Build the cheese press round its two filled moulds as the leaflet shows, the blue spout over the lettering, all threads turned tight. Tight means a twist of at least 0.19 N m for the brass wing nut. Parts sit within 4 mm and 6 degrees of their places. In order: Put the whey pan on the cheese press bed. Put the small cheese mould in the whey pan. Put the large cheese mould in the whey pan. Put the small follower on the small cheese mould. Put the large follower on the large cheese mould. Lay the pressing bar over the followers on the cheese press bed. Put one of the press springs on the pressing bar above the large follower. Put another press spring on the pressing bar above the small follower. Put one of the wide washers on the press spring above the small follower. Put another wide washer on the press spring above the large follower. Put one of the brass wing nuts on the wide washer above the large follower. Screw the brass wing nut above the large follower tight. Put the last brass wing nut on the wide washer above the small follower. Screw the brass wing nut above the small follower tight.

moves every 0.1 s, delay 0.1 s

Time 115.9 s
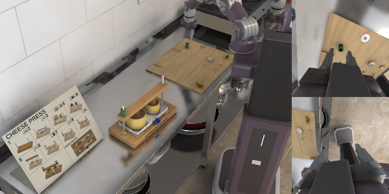C540 R675767708500600500596500473094e702662664 L570820783500600499591500458042e594720734

hold
hold
hold
hold
hold
L501498499
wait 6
L501510495
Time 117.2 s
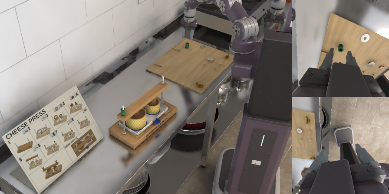C540 R675767708500600500596500473094e702662664 L570820783500600499591500458042e594720734

L501521492
L500526494
L500525497
L501518499
L501510499
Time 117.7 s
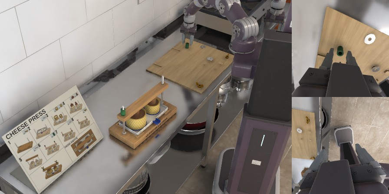C540 R675767708500600500596500473094e702662664 L570832781500600499591499458042e594729735

hold
hold
hold
L500499499501499500460
L500499499501499500460
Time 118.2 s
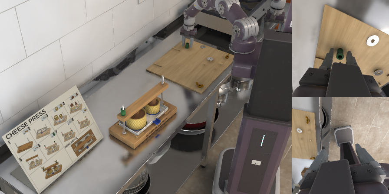C540 R675767708500600500596500473094e702662664 L570833781500600499591500458042e594730735

L501499499500500500478
hold
hold
hold
L500484497
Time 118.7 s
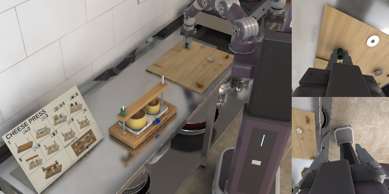C540 R675767708500600500596500473094e702662665 L570833781500600499591500459021e593730735

L499469492
L494460478
L489459462
R501499498 L485464450
L483471444
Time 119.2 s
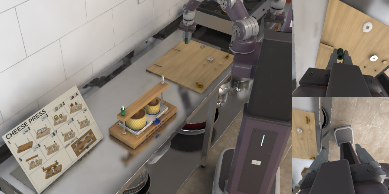C540 R675767708500600499596500473094e702662665 L566815767500600500591500458021e591707726

L483477442
L483480441
L483482441
L482482441
L482481440
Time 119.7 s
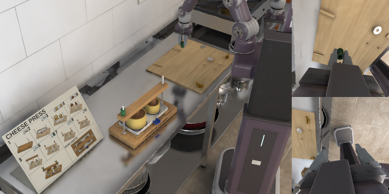C540 R675767708500600499596500473094e702662665 L556805737500600500591500458021e585690708

L482481439499499500500
L482481440
L483482441
L483481441
L482481441
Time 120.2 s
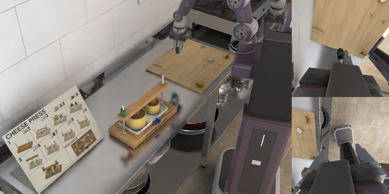C540 R675767708500600499596500473094e702662665 L547796705501600501591500459021e582680688

L482482441
L482482440
L483481440
L483481440
L482481441
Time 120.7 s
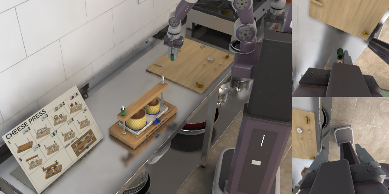C540 R675767708500600500596500473094e702662665 L538786674501600501591500459021e581675669

L482481441
L482481441
L484483444
L487486456
L491490469
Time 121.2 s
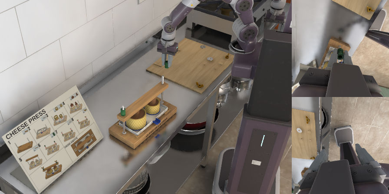C540 R675767708500600500596500473094e702662665 L529778647501600501591500459021e580674657

L495493482
L498496491
hold
L501499499
hold
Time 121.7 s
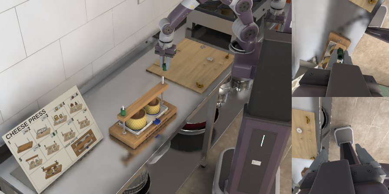C540 R675767708500600500596500473094e702662665 L527776640501600500591499459021e579675653

hold
hold
hold
L502499502
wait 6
L499501495
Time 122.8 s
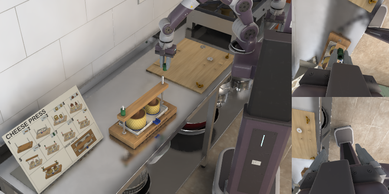C540 R675767708500600500596500473094e702662665 L527776640501600500591499459021e579675653

L497502490
L496503487
L496504487
L497503490
L498503493
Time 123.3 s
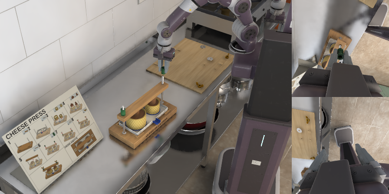C540 R675767707500600500596500473094e702662665 L525778634501600500591499459021e577677650

L500503496500499501500
L501504499
L502504501500500500500
L501503501
L501503501
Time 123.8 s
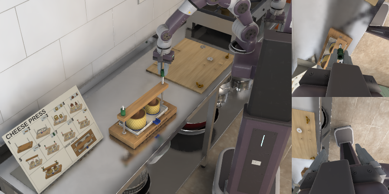C540 R675767708500600500596500473094e702662665 L525781633501600500592499460021e576679649

L501502500
L502501500
hold
hold
hold
L501508501
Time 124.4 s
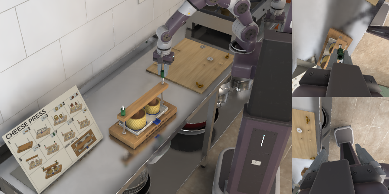C540 R675767708500600500596500473094e702662665 L525782633501600500592500460021e575679649

L501517501
L500524500
L500526500
L501519500
L502509500
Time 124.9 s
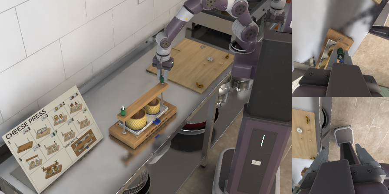C540 R675767708500600500596500473094e702662665 L525792633501600500592499460021e571685648

L502503500
hold
hold
hold
L501500501500500500521
hold
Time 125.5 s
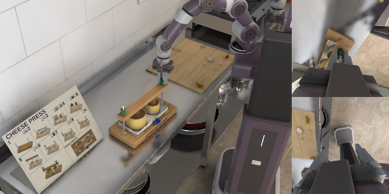C540 R675767708500600500596500473094e702662665 L525794633500600500592500460021e570686648

hold
hold
hold
hold
L502483501
L504470506
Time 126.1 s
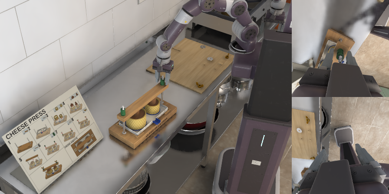C540 R675767707500600500596500473094e702662665 L525792633500600500592500460042e571685648

L512475525
L521490545500500499510
L525504556
L525514558
L525518558
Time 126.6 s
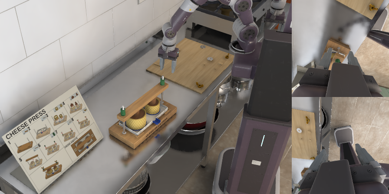C540 R675767708500600500596500473094e702662665 L533788653500600499592499460052e577678657

L526519557
L528519556
L530519555
L531519554
L533519553501501500500
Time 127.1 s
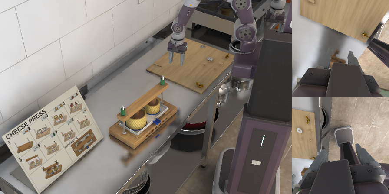C540 R675767708500600500596500473094e702662665 L548799686500600499592499460052e579680678

L536520552
L538520550
L540519549501500500500
L541519547
L544519545
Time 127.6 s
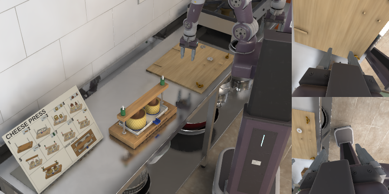C540 R675767708500600500596500473094e702662665 L568810712500600498591499459052e586687699

L546519544
L547519543
L547519542
L547519541
L545518539501501500500
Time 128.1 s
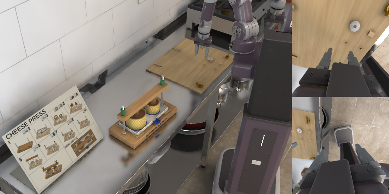C540 R675767708500600500596500473094e702662665 L591821736500600498591500459052e601696719

L536514531
L526510521
L515505512
L508502506
L504501502
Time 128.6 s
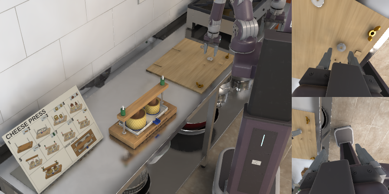C540 R675767708500600500596500473094e702662665 L603825746499600499591500458052e610701726

hold
hold
hold
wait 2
L500498498
hold
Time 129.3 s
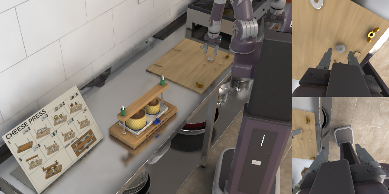C540 R675767708500600500596500473094e702662665 L604826747500600499591500458052e610702726

L500499498
hold
hold
hold
L501509498
L501519498
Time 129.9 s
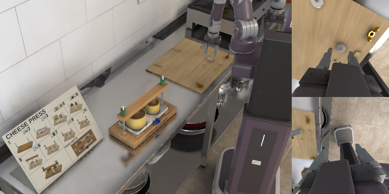C540 R675767708500600500596500473094e702662665 L603826746500600499591500458052e610703726

L501521498
L501519499
L501514499501500500500
L501508499
hold
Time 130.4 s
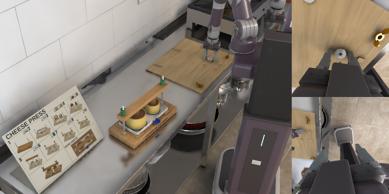C540 R675767708500600500596500473094e702662665 L604836746500600499591500458052e609711729

hold
hold
L500500499500500500460
L500499499500500500460
L501499499500500500460
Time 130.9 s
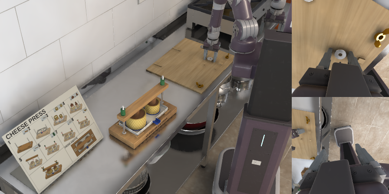C540 R675767708500600500596500473094e702662665 L603837746500600500591500458036e609711729

L501499499500500500490
L501499499500500500490
L501499499500500501490
hold
L500499499500500500500
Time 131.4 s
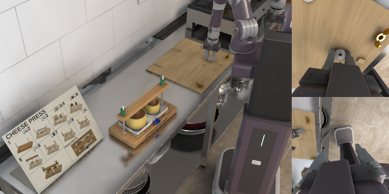C540 R675767708500600500596500473094e702662665 L604836746499600500591500458034e609711729

hold
hold
hold
L500485497
L497471493
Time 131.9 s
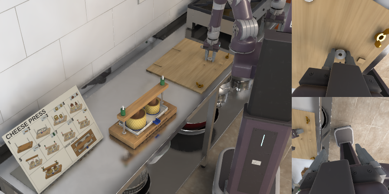C540 R675767708500600499596500473094e702662665 L603834746500600500591500458034e609709729

L487465479
L476466465
L469470456
L467476453499499500500
L466479452
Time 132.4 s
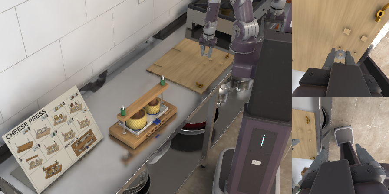C540 R675767708500600499596500473094e702662665 L591818728500600500591500459034e599693715

L466480451
L466479450
L467479451
L466479451
L466480451499499500500
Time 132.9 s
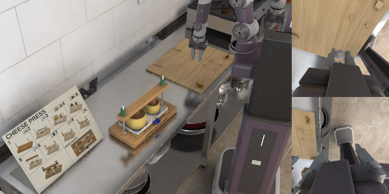C540 R675767708500600499596500473094e702662665 L575809706500600501591500459034e588684698

L466480450
L466479451
L466479451
L466480451
L466480451
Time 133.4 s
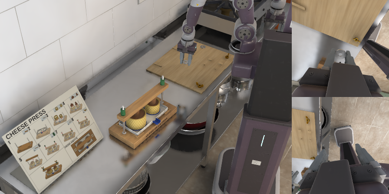C540 R675767708500600499596500473094e702662665 L555797677501600501592500460034e582676672

L466479451
L467479451
L467479451
L467480453499499500500
L469481455
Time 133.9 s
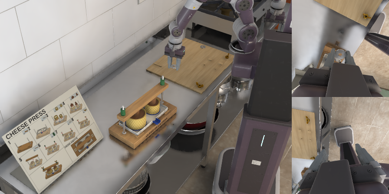C540 R675767708500600500596500473094e702662665 L538787654501600501592500460034e580674660

L475485464
L483489475
L491493486
L496495493
L499498497
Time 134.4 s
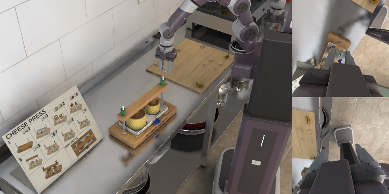C540 R675767708500600500596500473094e702662665 L528782639501600500592499461034e577676652

hold
L501499500
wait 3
L502499501
L502499502
hold
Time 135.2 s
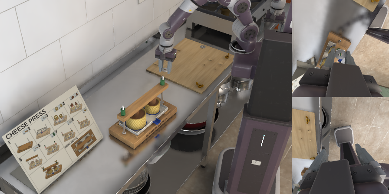C540 R675767708500600500596500473094e702662665 L528782639501600500592499461034e577676652

hold
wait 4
L499501495
L497503490
L495503488
L495503488
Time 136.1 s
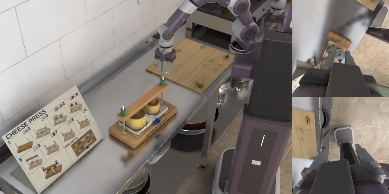C540 R675767708500600500596500473094e702662665 L527783637501600500592499461034e575678650

L496503490
L498503493
L499503497
L501504499
L501504500
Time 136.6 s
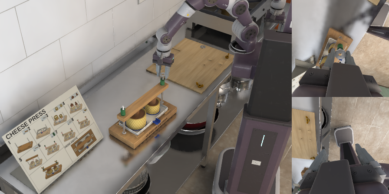C540 R675767708500600500596500473094e702662665 L525785633501600500592499461034e573681648

L501503501
L501503501
L502502500
L501501500
L501500500
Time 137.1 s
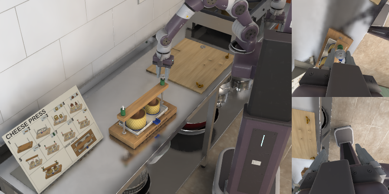C540 R675767708500600500596500473094e702662665 L525787633501600500592499461034e572682648

hold
hold
L501504500
L501509500
L501509500
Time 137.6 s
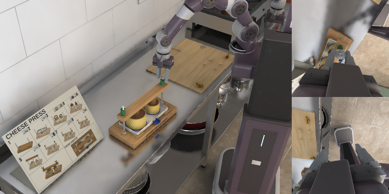C540 R675767708500600500596500473094e702662665 L525789633501600500592499461034e571683648

L501506500
hold
hold
L501500500500500500518
hold
